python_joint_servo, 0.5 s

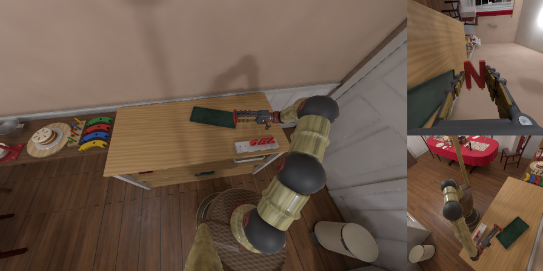R joints 16 48 23 77 66 99 -62, 615 95 1013, -16 98 -8, -3 7 100, 53. Torso joints 253. Base. Camera 45 203 1727, 48 11 -87, 21 -98 0
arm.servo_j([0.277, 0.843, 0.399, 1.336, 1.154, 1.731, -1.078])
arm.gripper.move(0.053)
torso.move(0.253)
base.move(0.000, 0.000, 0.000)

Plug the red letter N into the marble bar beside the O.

arm.servo_j([0.437, 0.667, 0.545, 1.751, 1.486, 1.667, -0.757])
arm.gripper.move(0.042)
